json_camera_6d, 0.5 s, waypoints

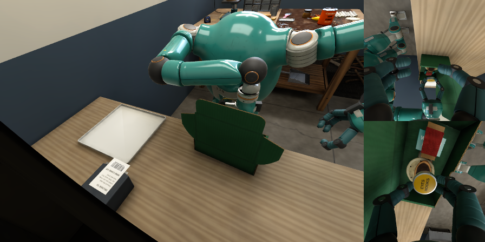R 209 37 626, 8 73 68, 21 -68 70, 42, tips 0 -30 145, 12 30 147, -12 28 147. L 432 46 540, -37 50 78, -47 62 -62, 49, tips 0 34 130, 12 -32 130, -12 -32 130. Base. Camera 576, -8 -73 -67
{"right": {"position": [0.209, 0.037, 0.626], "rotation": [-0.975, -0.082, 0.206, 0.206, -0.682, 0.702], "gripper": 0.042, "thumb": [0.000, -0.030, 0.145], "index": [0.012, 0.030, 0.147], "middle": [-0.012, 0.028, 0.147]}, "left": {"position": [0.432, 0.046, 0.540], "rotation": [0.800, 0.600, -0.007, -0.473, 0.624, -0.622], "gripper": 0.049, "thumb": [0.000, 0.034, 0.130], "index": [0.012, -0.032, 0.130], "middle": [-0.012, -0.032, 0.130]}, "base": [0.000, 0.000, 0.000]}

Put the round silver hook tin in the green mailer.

{"right": {"position": [0.209, 0.076, 0.656], "rotation": [-0.974, -0.077, 0.211, 0.207, -0.680, 0.704], "gripper": 0.027, "thumb": [0.000, -0.017, 0.142], "index": [0.012, 0.019, 0.144], "middle": [-0.012, 0.018, 0.145]}, "left": {"position": [0.431, 0.046, 0.540], "rotation": [0.800, 0.600, -0.007, -0.473, 0.624, -0.622], "gripper": 0.049, "thumb": [0.000, 0.033, 0.130], "index": [0.012, -0.032, 0.130], "middle": [-0.012, -0.032, 0.130]}, "base": [0.000, 0.000, 0.000]}
